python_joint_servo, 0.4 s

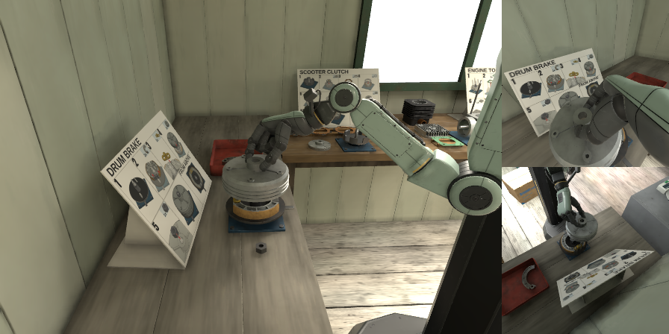R joints 45 -4 129 15 -74 40, 501 -272 213, 61 25 -75, 37 -93 -1, 23, tips 19 27 148, 20 84 150, 8 54 75, -13 52 68. Torso joints 684. Camera 729 441 575, -25 -85 -45, -96 29 0
arm.servo_j([0.787, -0.069, 2.246, 0.268, -1.287, 0.702])
arm.gripper.move(0.023)
arm.move_thumb(0.019, 0.027, 0.148)
arm.move_index(0.020, 0.084, 0.150)
arm.move_middle(0.008, 0.054, 0.075)
arm.move_ring(-0.013, 0.052, 0.068)
torso.move(0.684)

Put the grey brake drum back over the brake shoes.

arm.servo_j([0.898, -0.076, 2.114, 0.298, -1.154, 0.642])
arm.gripper.move(0.008)
arm.move_thumb(0.024, 0.058, 0.139)
arm.move_index(0.025, 0.052, 0.139)
